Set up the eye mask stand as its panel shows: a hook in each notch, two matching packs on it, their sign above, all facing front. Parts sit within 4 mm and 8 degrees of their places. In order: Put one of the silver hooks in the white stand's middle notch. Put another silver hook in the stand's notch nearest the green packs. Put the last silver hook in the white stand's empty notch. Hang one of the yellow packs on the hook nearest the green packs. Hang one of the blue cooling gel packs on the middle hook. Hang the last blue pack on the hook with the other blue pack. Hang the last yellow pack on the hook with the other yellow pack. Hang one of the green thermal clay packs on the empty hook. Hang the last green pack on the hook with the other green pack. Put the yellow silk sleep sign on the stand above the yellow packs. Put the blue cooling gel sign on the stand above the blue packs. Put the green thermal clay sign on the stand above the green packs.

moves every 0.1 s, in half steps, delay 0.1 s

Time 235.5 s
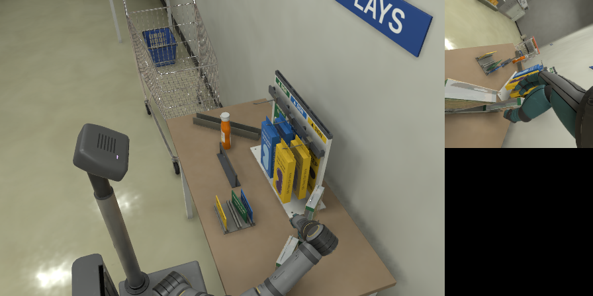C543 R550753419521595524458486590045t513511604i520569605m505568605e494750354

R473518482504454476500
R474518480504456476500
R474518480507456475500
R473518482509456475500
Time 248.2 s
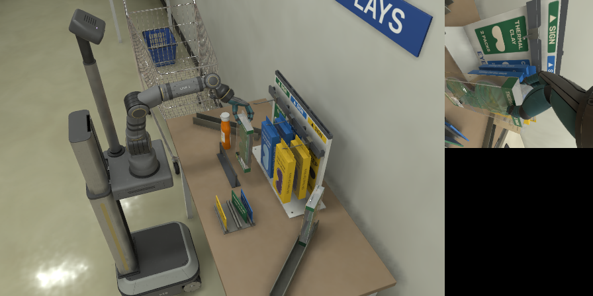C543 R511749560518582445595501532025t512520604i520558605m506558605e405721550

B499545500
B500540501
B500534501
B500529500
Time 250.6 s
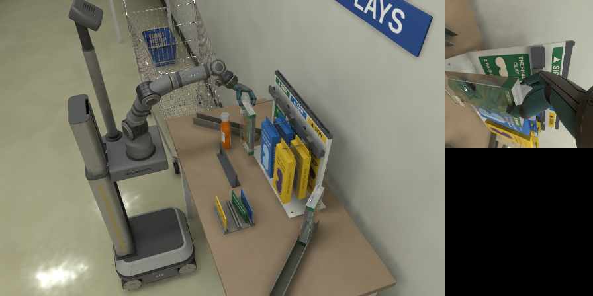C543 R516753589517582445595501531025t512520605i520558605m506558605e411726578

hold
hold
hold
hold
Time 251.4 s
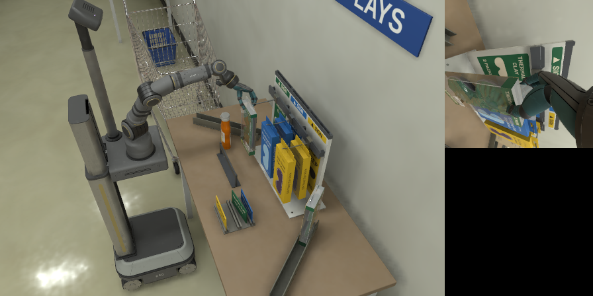C543 R518753589517582445595501530025t512520605i520558605m506558605e413727578

R523502508
R521506507
R521508507
R521510507
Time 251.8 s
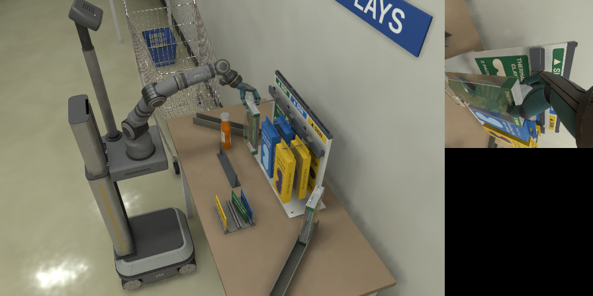C543 R521754590517582445595501530025t512520605i520558605m506558605e417729579

R526506509501500498500
R531506509
R535504511
R536504511499500497500
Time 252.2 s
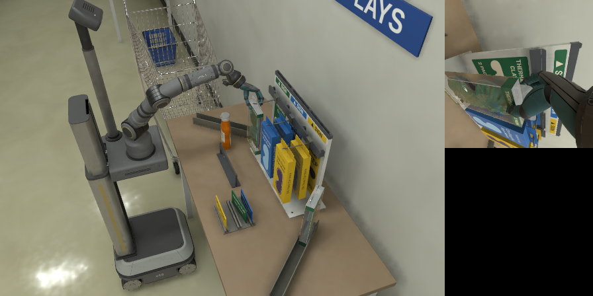C543 R525755592517582445595500530025t512520605i520558605m506558605e421731580

R538502512
R538500512500500496500
R536500511
R531500509
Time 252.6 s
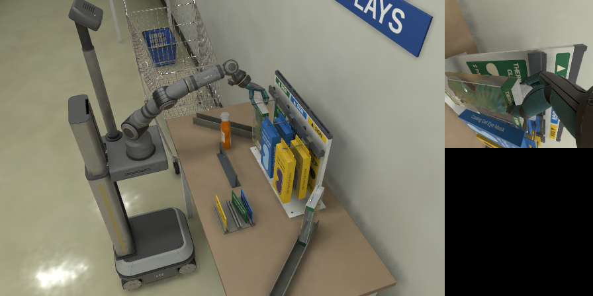C543 R532756594518581445596499530025t512520605i520558605m506558605e427735583

R519500506
hold
R504498502
Rt501512497m499494499
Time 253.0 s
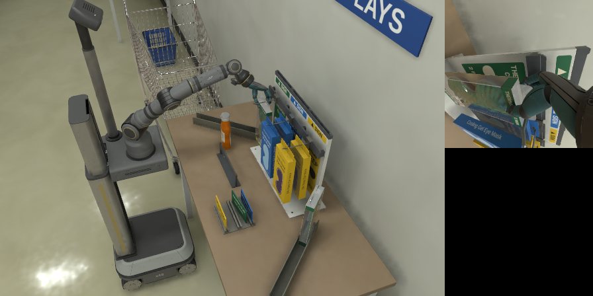C543 R535756595518581445596498530025t512520605i520558605m506558605e431738585

hold
hold
R498500499t501506499i500498500m500497499
Rt500499500i500499500m501500499
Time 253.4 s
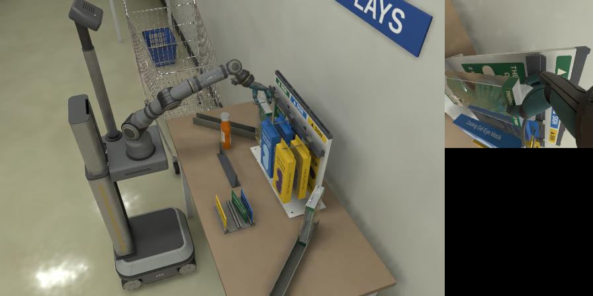C543 R535756595518581445595498530025t512520605i520558605m505558606e431739585

Ri500501500m501501499
R501500498t499498500i500501500m500501500
R501498498501496494500t500499500i500502500m500502500
R498496499503492488500t500498500i500503500m500503500
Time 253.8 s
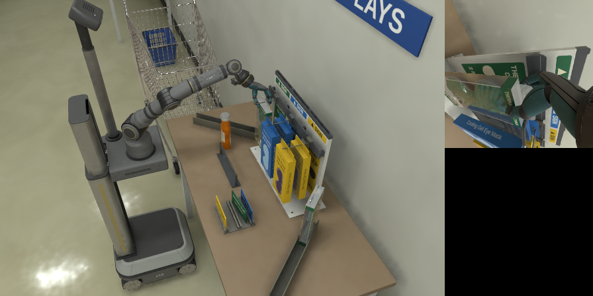C543 R535756595519581445595498530030t513517605i520560605m506560605e431738585

R494492499507484479500t500493500i500507500m500507500
R489488500509478474500t500494500e442464449
R489488500512472468500t500496500i500504500m500504500e432464445
R489488500513470464500
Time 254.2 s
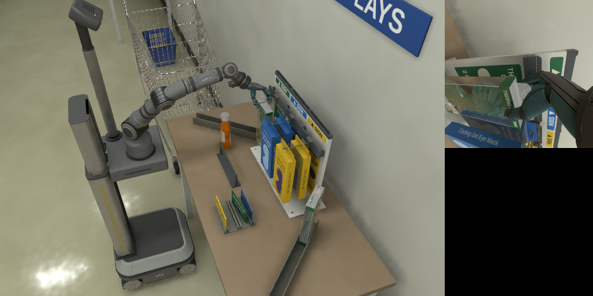C543 R534755595533580450592486538041t512512605i520566605m506566605e425734580

R489490500513470464500
R488490497514470463500
R489492495514470463500
R491498496513470464500
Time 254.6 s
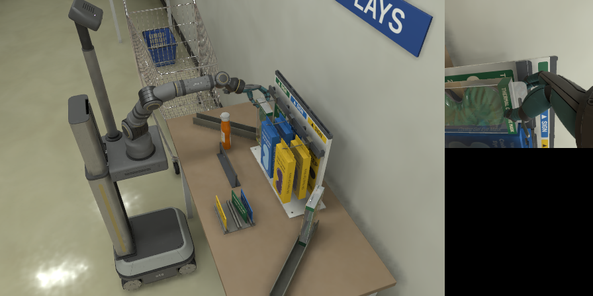C543 R533753595556574463579465550042t512512605i520566605m506567605e414729574

R494508499511472470500e459466550
R493502497509474474500e466466573
R492492492510478472500
R496484489511480470500
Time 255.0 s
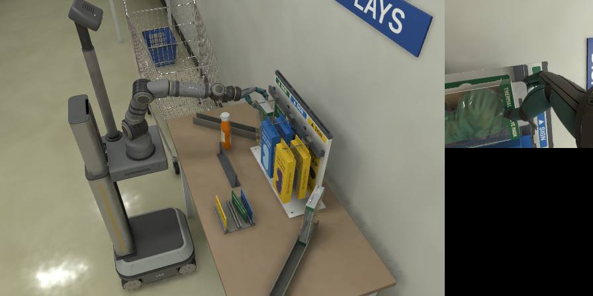C543 R533753595572565477564450559042t512512605i520566605m506567605e406724579

R504488491510482472500
R515494496508486477500
R523498503505490485500
R527498507504494491500t500501500
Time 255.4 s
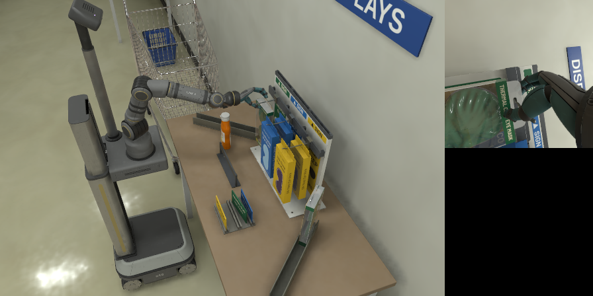C543 R534751594583554487550438561042t512511605i520566605m506567605e406723582

R527500507502496494500
R525500509502496494500
R519500506
hold
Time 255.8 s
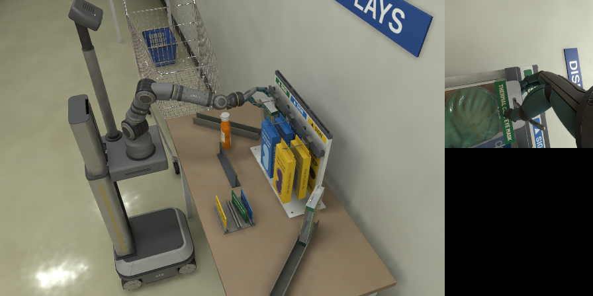C543 R538751596585551490545436562042t512512605i520566605m506567605e410725580

hold
hold
hold
Rt500500499
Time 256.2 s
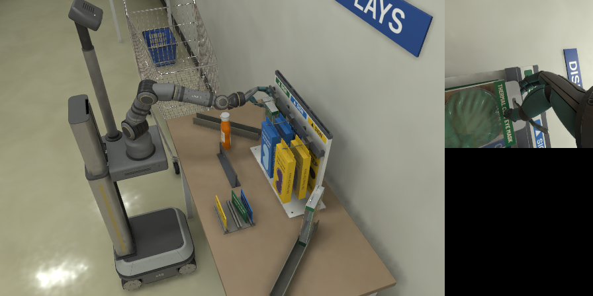C543 R539751596586551491545435562042t512512605i520566605m506567605e411726580

R503500499
hold
hold
hold
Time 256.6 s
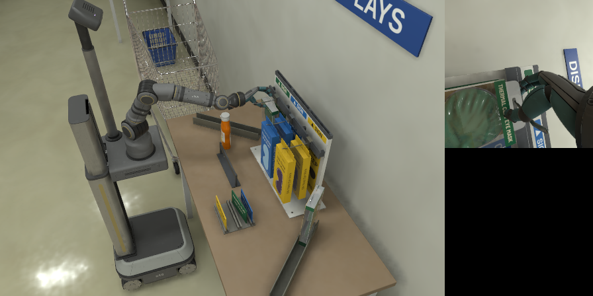C543 R539751596586551491545435562042t513512604i520566605m506567605e411726579

Rt500501501
hold
hold
hold
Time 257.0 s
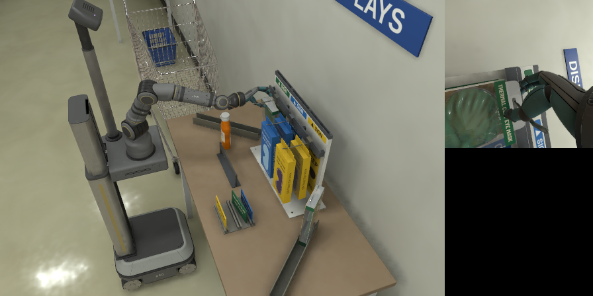C543 R539751596586551491545435562042t513512605i520566605m506567605e411726579

hold
hold
R500498500
R498492506
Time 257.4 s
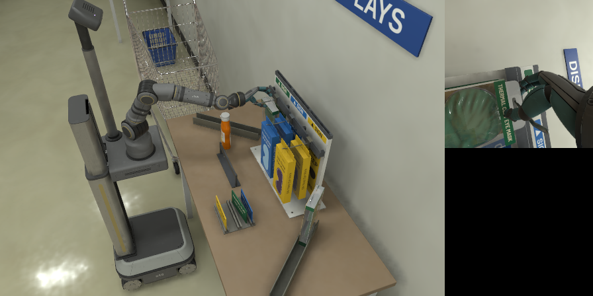C543 R539751596586551491545435562042t513512605i520566605m506567605e411726579

R493484510
R486470518t501500499
R477456523
R458446521498502504500t500500499
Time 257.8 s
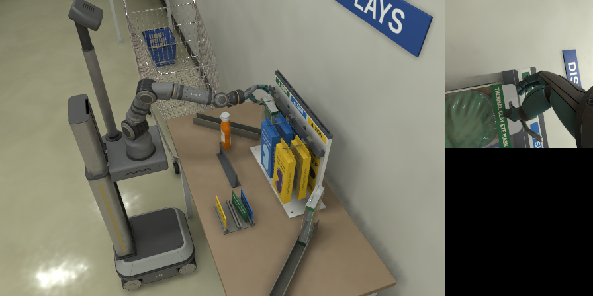C543 R538748598586550491545435562041t513512605i520566605m506567605e410725580

R440438518498504506500
R431440514497506507500t499500500
R430446511496508509500
R445460507
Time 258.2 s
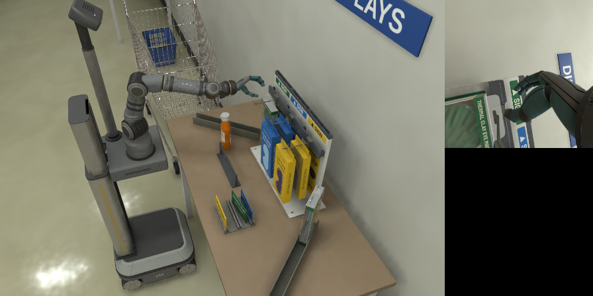C543 R528739601584553489548437561042t513512604i520566605m506567605e401720586

R462472503498504506500
R480486500500502504500
hold
hold
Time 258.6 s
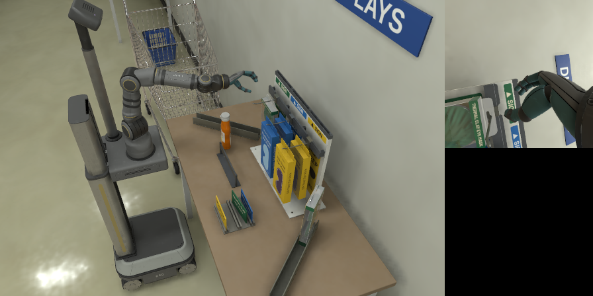C543 R522734601582555486551439561042t512512604i520566605m506567605e393718593

hold
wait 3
B500499500
B500495500
B500490500
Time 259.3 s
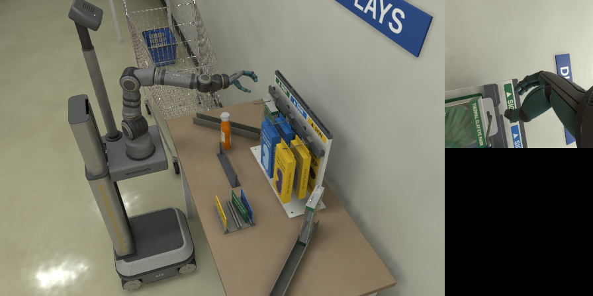C543 R522734601582556486551439561042t512512604i520566605m506567605e393718594

B501484500
R502500496 B501478500
B501472500
B501467499
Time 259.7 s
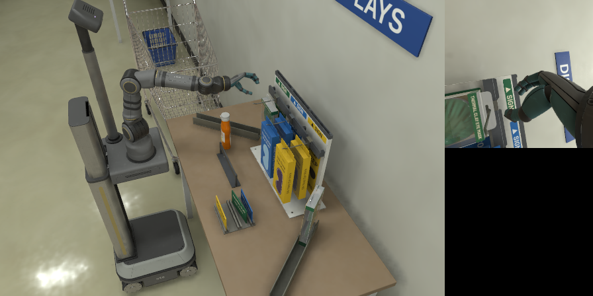C543 R523734596582555486551439561042t512512604i520566605m506567605e395718588

B501462499
B501457500
B502452500
B502447500
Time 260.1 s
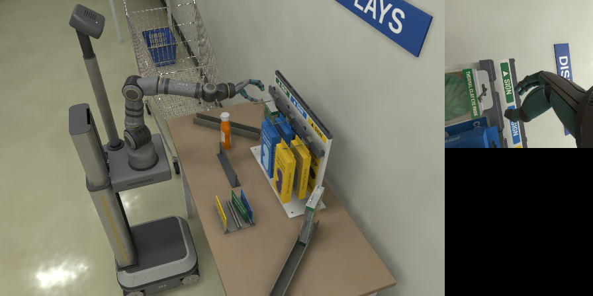C543 R528734581582556486551439561042t512512604i520566605m506567605e399718574

B502443499
B502439499
B502436499
B502433500
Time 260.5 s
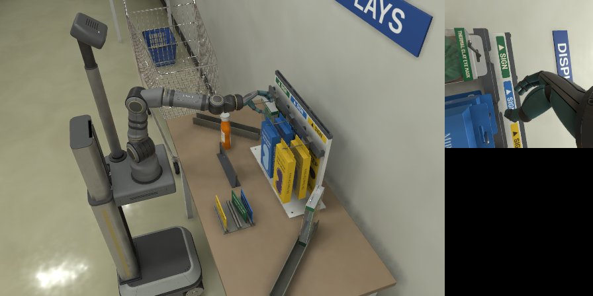C543 R536734559582555486552439561042t512512604i520566605m506567605e407718552

B502430500
B503427499
B503425499
B503424499
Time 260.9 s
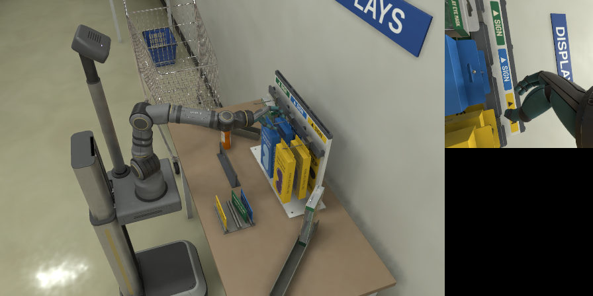C543 R545734532582555486552439561042t512512604i520566605m506567605e416718525

B502423500
B502422499
B503421499
B503421499
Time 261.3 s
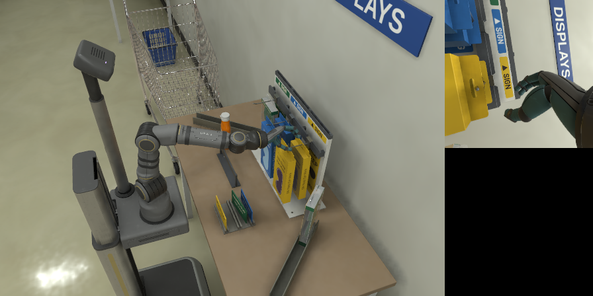C543 R555734502582556486552439560042t512512604i520566605m506567605e426718495

B503422500
B502423500
B502424499
B502425499
